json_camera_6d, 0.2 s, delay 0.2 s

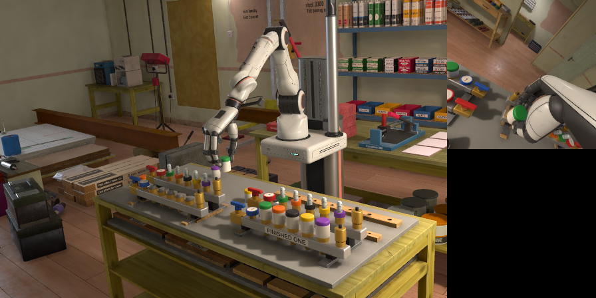R 2 39 1820, 9 96 27, -79 23 -56, 33, tips 21 39 177, 34 94 178, 9 92 178, -14 61 79, -31 59 73. Base. Camera 742, -8 -96 -27
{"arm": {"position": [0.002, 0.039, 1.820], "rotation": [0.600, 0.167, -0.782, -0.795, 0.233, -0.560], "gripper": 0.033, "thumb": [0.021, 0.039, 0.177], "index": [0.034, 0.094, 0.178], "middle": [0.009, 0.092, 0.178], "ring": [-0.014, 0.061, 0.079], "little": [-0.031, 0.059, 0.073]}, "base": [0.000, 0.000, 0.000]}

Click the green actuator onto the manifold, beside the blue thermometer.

{"arm": {"position": [-0.093, 0.030, 1.858], "rotation": [0.507, 0.196, -0.839, -0.858, 0.211, -0.469], "gripper": 0.018, "thumb": [0.023, 0.061, 0.170], "index": [0.032, 0.081, 0.175], "middle": [0.009, 0.083, 0.174], "ring": [-0.014, 0.061, 0.079], "little": [-0.030, 0.059, 0.073]}, "base": [0.000, 0.000, 0.000]}
